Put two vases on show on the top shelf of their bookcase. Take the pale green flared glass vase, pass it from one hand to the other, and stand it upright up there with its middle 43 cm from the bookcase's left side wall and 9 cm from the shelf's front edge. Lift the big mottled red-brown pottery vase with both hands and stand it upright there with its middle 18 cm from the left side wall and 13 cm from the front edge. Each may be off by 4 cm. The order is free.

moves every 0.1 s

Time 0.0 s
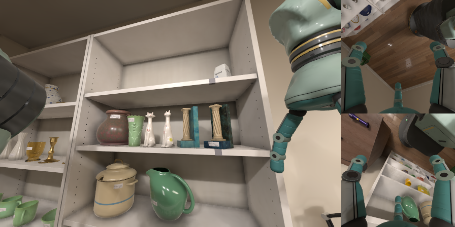C488 R554512285500600500403500525142t500418647i571541647m429541647e586491235 L389513286500600500597500475142t500582647i571459647m429459647e449488275

R500499498 L500499498
R500497498 L500497498
R500493498e500494501 L500493498e500495501
R500487499e501488502 L500487499e501488502
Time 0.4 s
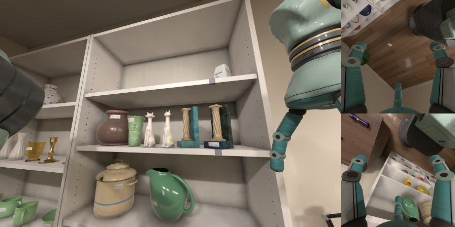C488 R554511284500600500403500525142t500418647i571541647m429541647e586491235 L389512286500600500597500475142t500582647i571459647m429459647e448489275

R500480499e502481503 L500480499e501481502
R501475499e499476501 L501474499e500476501
R501469498e492471497 L501468498e498474497
R501468498e491470496 L501468498e498473497
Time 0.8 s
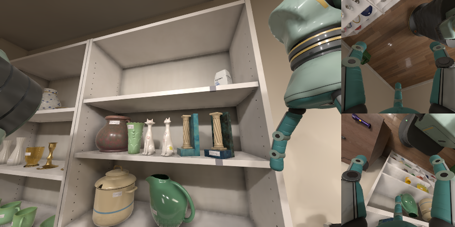C488 R554511285500600500403500525142t500418647i571541647m429541647e585492235 L389511286500600500597500475142t500582647i571459647m429459647e448489274

R500468498e492471497 L500469498e498473497
R500471498e497473500 L500472498e499474500
R500472499e499474501 L500472499e500474501
R501473499e500474502 L500472499e500474502
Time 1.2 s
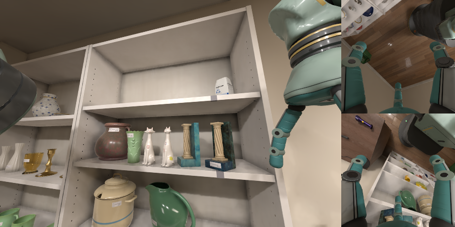C488 R554510285500600500403500525142t500418647i571541647m429541647e583489234 L389511286500600500597500475142t500582647i571459647m429459647e448488273

R501474499e503475503 L501474499e501474503
R501474498e503475503 L501474498e501474503
R500474498e503475503 L500474498e501474502
R500473498e501474502 L500473498e500474502
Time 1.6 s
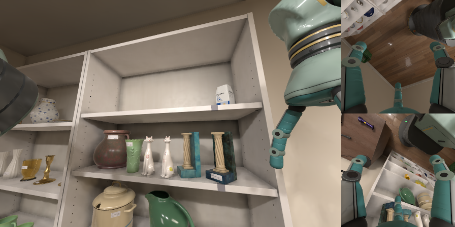C488 R554510285500600500403500525142t500418647i571541647m429541647e583491234 L389511286500600500597500475142t500582647i571459647m429459647e448489273

R500472498e499473501 L500472498e500474501
R500473498e501474502 L500473499e501474502
R500472499e500474502 L500472499e500474501
R501473499e502474503 L501473499e501474502
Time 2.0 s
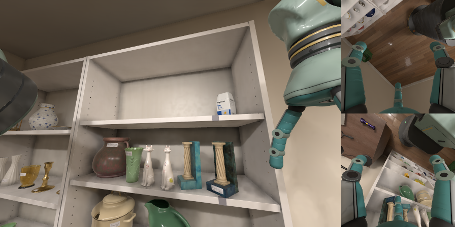C488 R554510285500600500403500525142t500418647i571541647m429541647e583491234 L389511287500600500597500475142t500582647i571459647m429459647e448489273

R501473499e501474502 L501472498e501474502
R501476498e506477504 L501475498e502475504
R501481498e511480507 L500480498e504477508
R500487498e510487507 L500487498e504484507
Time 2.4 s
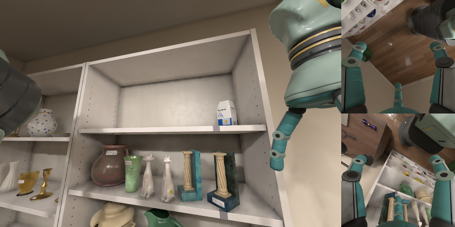C488 R554511285500600500403500525142t500418647i571541647m429541647e585491235 L389512286500600500597500475142t500582647i571459647m429459647e448489274

hold
hold
hold
L500498498
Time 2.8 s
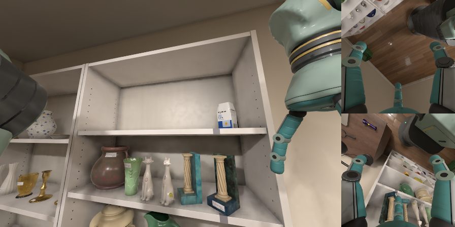C488 R554512284500600500403500525142t500418647i571541647m429541647e587491235 L389513286500600500597500475142t500582647i571459647m429459647e449488275

hold
R500498498
R501499499500500501500t500506500i495497500m505497500 L501500496t500494500i495503500m505503500
R501503503500501503500t500512500i490494500m510494500 L502506488497499500500t500490501i492504501m508504501
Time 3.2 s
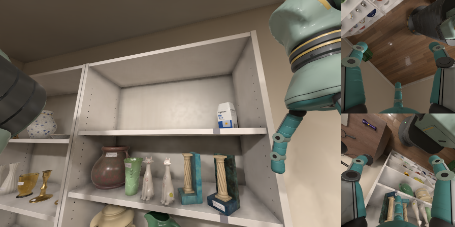C488 R554512285500600500403500525140t500422647i567539647m433539647e587491236 L389513286500600500597500475140t500578647i568461647m432461647e449488275

R500508507499503506500t500511500i490494500m510494500 L504515477493498499500t500492503i489506504m511506504
R500514512498505510500t500509499i491495499m509495499 L507525464488498498500t500499499i498501499m502501499
R500518516498506513500t500506500i497498500m503498500 L511531453485497496500t500500499i499501499m501501499e518506514
R500520517497507515500t500502500 L515532447483497494500e516505511
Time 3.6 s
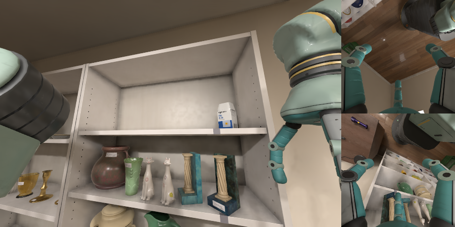C488 R553517289488599498405489531117t500434647i558533647m442533647e595497244 L392522273503599486597493478129t500574647i562464647m438464647e454490279

R499519516497507516500t500502501i489494501m511494501 L518529443483496491500t500497499i498501499m501501499e511505511
R497517513497507516500t500499500i498499500m502499500 L521525441483497488500t500496501i495503501m505503501e504507516
R495515512497507515500t500505500i493496500m507496500 L524520440484497486500t500485502i481511502m519511502
R493514510496508515500t500501499i504502499m496502499 L527513442485497483500t500499500i499501500m501501500
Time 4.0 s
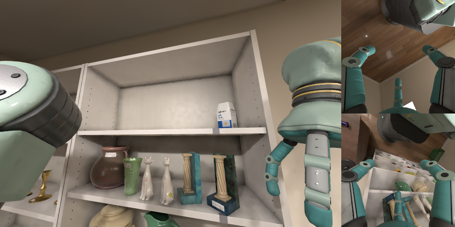C488 R551523295469595496412473539106t500437647i552530647m448530647e605508254 L399531252518593467596476485106t500564648i552470649m448470649e456491282

R492512510495508515500 L530507445486496481500i505497498m495497498e494503508
R491510508494508515500t500498500 L534501449488496479500e491503508
R490508507494508514500 L537496453490496479500i505497499e492502505
R488506505494508513500 L540490458492496478500e492502504
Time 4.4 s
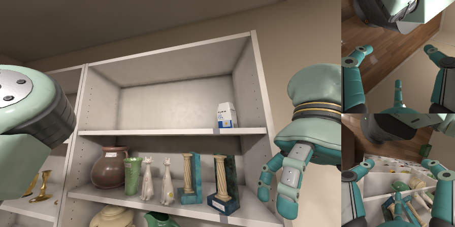C488 R548527298453588494422462550113t500435647i556532647m444532647e612518260 L412531235541580456588452494123t500570647i560465647m440465646e453492284

R487504503494509513500 L542485464494496477500e489505511
R486502500494509513500 L544481471497495477500
R484501499494509513500 L545478479499494477500
R483500498494509513500 L546476489502492478500
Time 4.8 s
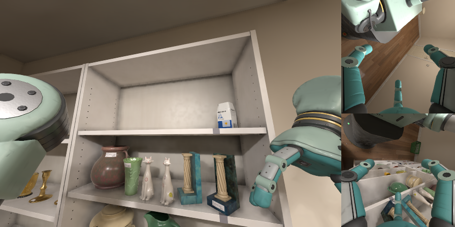C488 R542528299439579493435454560113t500435647i556532647m444532647e616524263 L429524225563564457572430501124t500570647i561465647m440465646e450493286

R482499498494510513500 L546474499505491478500
R482499498493510512500 L546474512509490480500e475522536
R481499498493510512500 L544474523511490482500e470527541
R480499498494510512500e509511498 L540476534514489485500e460536545
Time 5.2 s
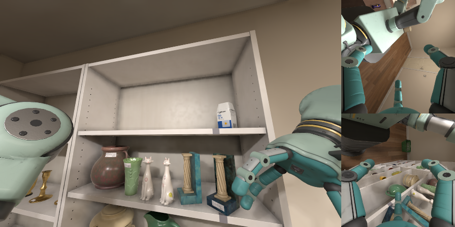C488 R536528299427568496450451571113t500435647i556532647m444532647e619530264 L446515230581551472553415500124t500570647i561465647m440465646e442499297

R479499498494510512500e509499485 L536478543516488487500e455539541
R479500497494510512500e507483470 L531481550518488490500e449543536
R480499497494511512500e504474461 L526484554519488493500e444545529
R481500498495512512500e500472461 L521487557520488496500
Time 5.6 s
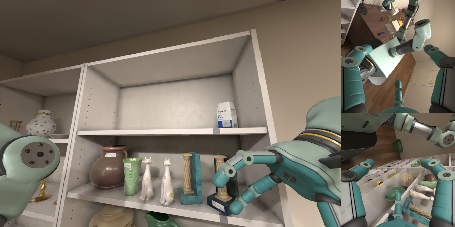C488 R528528298418557501466451580113t500435647i556532647m444532647e622526255 L457509249589546494545411489124t500570647i561465647m440465646e426512308

R481501500495512512500e498476467 L517490559520487497500
R482502503495511512500e496480473 L513493561520487499500
R483503505495511512500e495484479 L511495562521488501500
R484504507496511512500e495488484 L508497561521488503500
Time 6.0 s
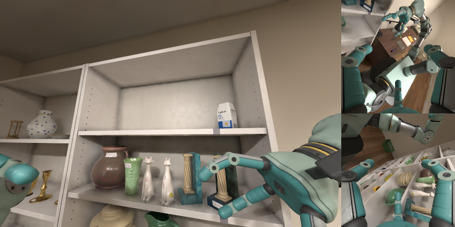C488 R522529300411545509485453587113t500435647i556532647m444532647e621518245 L462507272588544518547416474124t500570647i561465647m440465646e410525312

R485504507496512512500e496491488 L505499560521488505500
R485504507495512512500e498494493 L502501558520488506500
R486504506495511512500e499497497 L499503556520489507500
R487504508495511512500e499500502 L497505555520489508500
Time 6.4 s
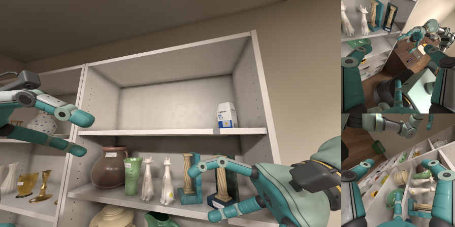C488 R516530303408533519504457590113t500435647i556532647m444532647e620516241 L463507293581543541557427463124t500570647i561465647m440465646e398534310

R488503509495511512500e500503505 L496507554520490509500
R489502511495511512500e501505508 L494509555520490509500
R490502511495511512500e502506511 L492511554520491509500
R491500511495511512500e503508513 L490513554520491510500
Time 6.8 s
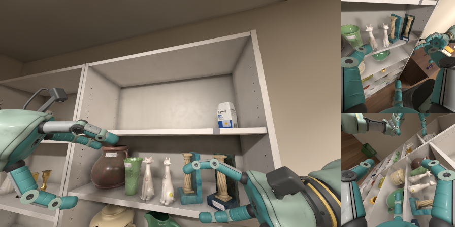C488 R512531308407521530522465591113t500435647i556532647m444532647e620516243 L460511314570539559569444454124t500570647i561465647m440465646e390542308

R492498511495511512500e503510515 L489515554520492510500
R493496512494511511500 L488518554521492509500
R494494512494511511500 L487521554521493509500
R495492511494511511500 L486523554521493508500
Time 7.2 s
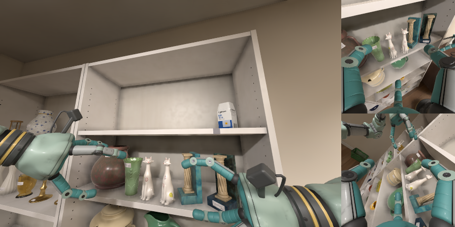C488 R510530313410511542538475589113t500435647i556532647m444532647e621520248 L456518334560530574579465450124t500570647i561465647m440465646e384554307

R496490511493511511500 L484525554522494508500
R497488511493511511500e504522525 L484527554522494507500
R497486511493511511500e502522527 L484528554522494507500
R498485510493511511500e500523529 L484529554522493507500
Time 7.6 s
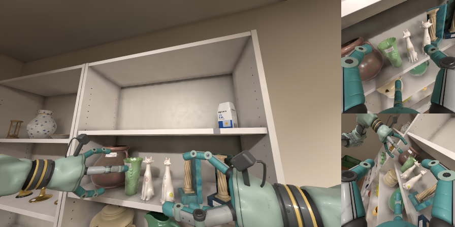C488 R509526317414504551551487585113t500435647i556532647m444532647e622526256 L450526352554516583584483449124t500570647i561465647m440465646e377572302

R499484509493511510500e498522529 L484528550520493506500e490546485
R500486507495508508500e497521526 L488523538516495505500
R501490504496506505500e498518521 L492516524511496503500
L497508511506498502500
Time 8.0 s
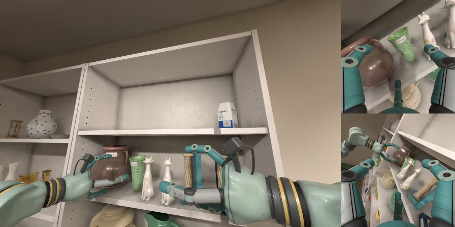C488 R508522321420500560560499580113t500435647i556532647m444532647e622533264 L445534367547501588588499453124t500570647i561465647m440465646e374585297

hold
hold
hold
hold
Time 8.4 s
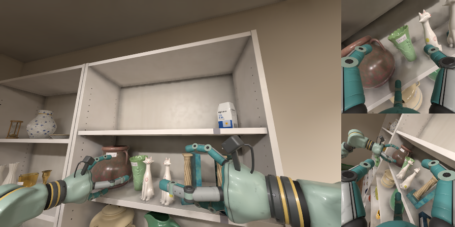C488 R508521321421500561561500579113t500435647i556532647m444532647e621534265 L445535368547500588588500453124t500570647i561465647m440465646e374586297

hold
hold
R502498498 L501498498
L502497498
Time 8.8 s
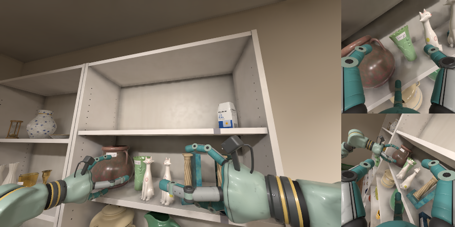C488 R508522321421500561561500579113t500435647i556532647m444532647e621534265 L445535368547500588588500453124t500570647i561465647m440465646e374586297

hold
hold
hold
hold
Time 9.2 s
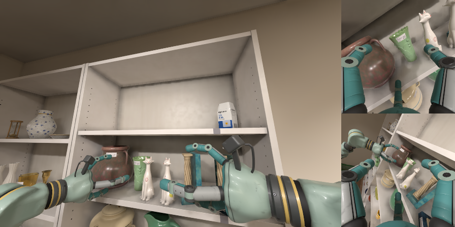C488 R509521321421500561561500579113t500435647i556532647m444532647e621534265 L445535368547500588588500453124t500570647i561465647m440465646e374586297

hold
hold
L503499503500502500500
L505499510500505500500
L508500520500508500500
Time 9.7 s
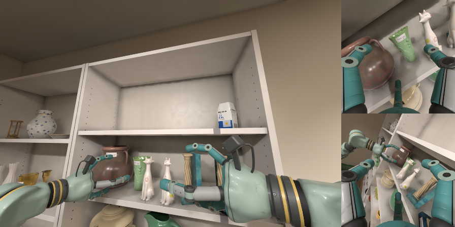C488 R509521321421500561561500579113t500435647i556532647m444532647e622534265 L446535370549500587587500451124t500570647i561465647m440465646e375587299

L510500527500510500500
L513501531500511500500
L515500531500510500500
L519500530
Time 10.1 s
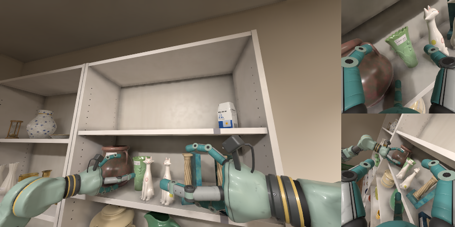C488 R509521321421500561561500579113t500435647i556532647m444532647e622534265 L450535380559500581581500441124t500570647i561465647m440465646e381589305

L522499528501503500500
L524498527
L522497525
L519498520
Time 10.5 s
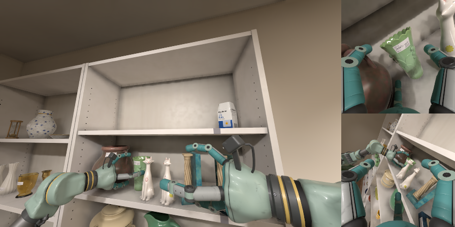C488 R509521321421500561561500579113t500435647i556532647m444532647e621534264 L457535390562500579579500438124t500570647i561465647m440465646e389590313

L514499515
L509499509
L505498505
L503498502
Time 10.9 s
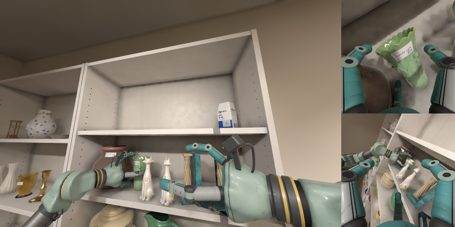C488 R509521321421500561561500579113t500435647i556532647m444532647e621534264 L461536395561500579579500439124t500570647i561465647m440465646e393589317

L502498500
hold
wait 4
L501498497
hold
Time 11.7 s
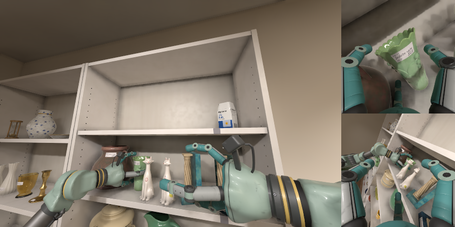C488 R509521321421500561561500579113t500435647i556532647m444532647e621534264 L462535395561500579579500439124t500570647i561465647m440465646e394589317

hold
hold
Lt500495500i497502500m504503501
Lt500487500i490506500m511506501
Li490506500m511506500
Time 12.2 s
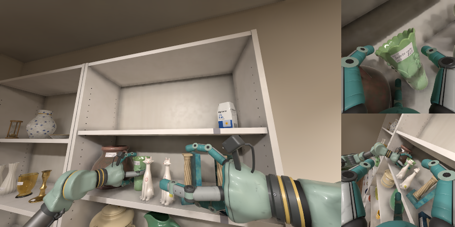C488 R509521321421500561561500579113t500435647i556532647m444532647e621534264 L462535395561500579579500439108t500561647i555469647m446469647e394589317

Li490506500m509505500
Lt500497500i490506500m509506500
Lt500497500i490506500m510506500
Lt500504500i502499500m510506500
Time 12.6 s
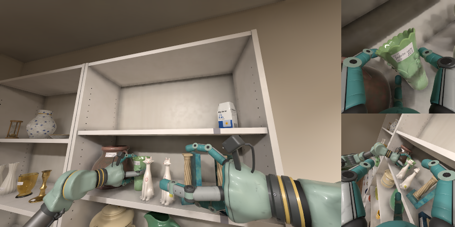C488 R509521321421500561561500579113t500435647i556532647m444532647e621534264 L462535395561500579579500439089t500557647i544473647m458476647e394589317

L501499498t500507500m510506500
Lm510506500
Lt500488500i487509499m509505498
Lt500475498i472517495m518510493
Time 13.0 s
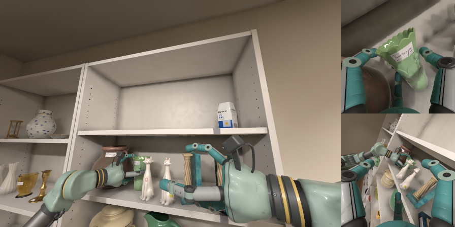C488 R509521321421500561561500579113t500435647i556532647m444532647e621534264 L462535395561500579579500439077t500556647i542474647m470483646e394589317

Lt500467495i463522489m526515488
Li473519491m521513491
Lt500467493i484519493m518516491
Li489519495m515518492
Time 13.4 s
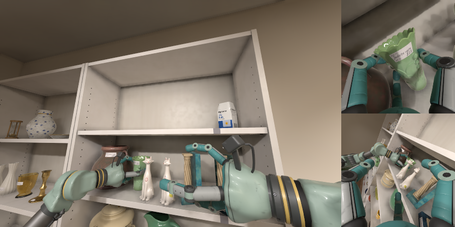C488 R509521321421500561561500579113t500435647i556532647m444532647e621534264 L462536395561500579579500439059t500552647i525478644m480483643e394589317

L500495497t500469493
L500492496i488520494m514520491
L495487490
L489486482i489521494m513521491
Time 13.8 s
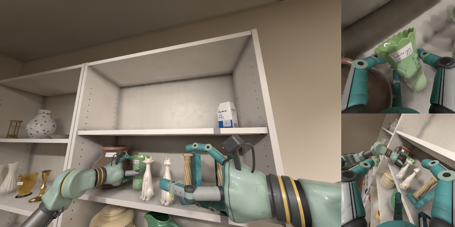C488 R509521321421500561561500579113t500435647i556532647m444532647e621534264 L460534394561500579579500439059t500553646i525478645m480483644e393588317

L480487470e484497487
L473491461i490520494m512521491e473500476
L468495456e467501468
L466497454i491520494m511522491e465500463
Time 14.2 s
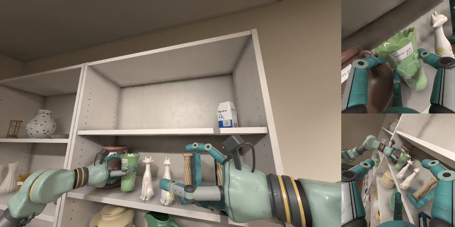C488 R509521321421500561561500579113t500435647i556532647m444532647e621534264 L451531381561500579579500439059t500553646i526479645m480484644e384587309

L467497454e467500461
L468497454i493520495m510522491
L470496454
L475494452500502500500e476499460
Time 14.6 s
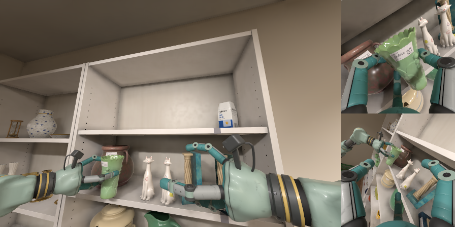C488 R509521321421500561561500579113t500435647i556532647m444532647e622534264 L439531366561500579579500439059t500554646i526479645m479485644e372586293

L493489452500505500500i495520495m509523491e485498474
L513485454500508500500
L531483463499509500500
L540482473499510500500i496520495
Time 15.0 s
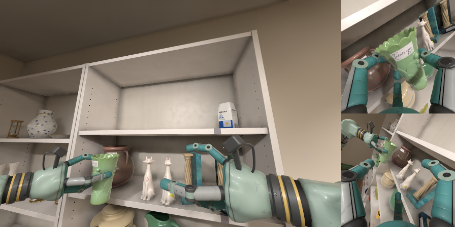C488 R509521321421500561561500579113t500435647i556532647m444532647e622534265 L444527352568500573573500432059t500554646i526480645m479485644e368584287

R500499500 L546481479500510500500
R494499502 L551480479500511500500i497520496
R487499505e488507522 L555478478500512500500
R479500510e481511532 L557477477500513500500i497521496m508521492
